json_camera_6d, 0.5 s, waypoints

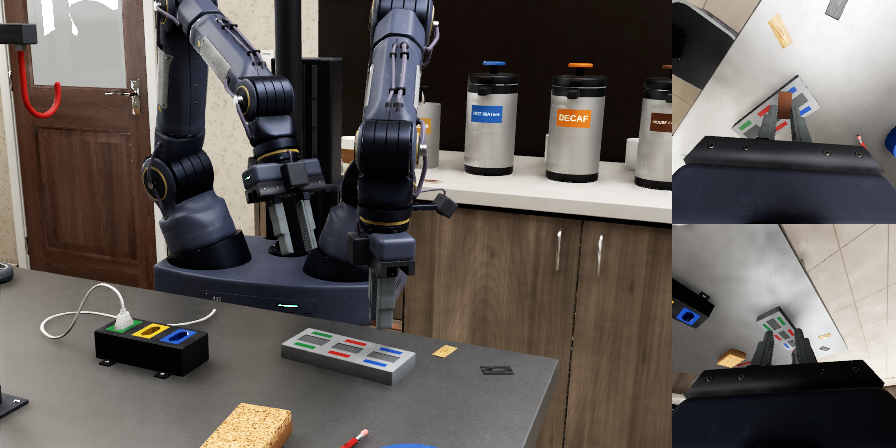R -55 30 1113, 23 97 -11, 83 -13 54, 30. L 59 121 1009, -2 96 26, 27 26 -93, 19. Camera 434, 1 -97 -24
{"right": {"position": [-0.055, 0.030, 1.113], "rotation": [-0.510, 0.213, 0.833, 0.830, -0.134, 0.542], "gripper": 0.030}, "left": {"position": [0.059, 0.121, 1.009], "rotation": [0.963, -0.051, 0.264, 0.268, 0.259, -0.928], "gripper": 0.019}}

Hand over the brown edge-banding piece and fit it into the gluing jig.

{"right": {"position": [-0.055, 0.030, 1.114], "rotation": [-0.508, 0.217, 0.833, 0.830, -0.133, 0.541], "gripper": 0.030}, "left": {"position": [0.055, 0.124, 1.003], "rotation": [0.994, -0.004, -0.113, -0.110, 0.201, -0.973], "gripper": 0.016}}
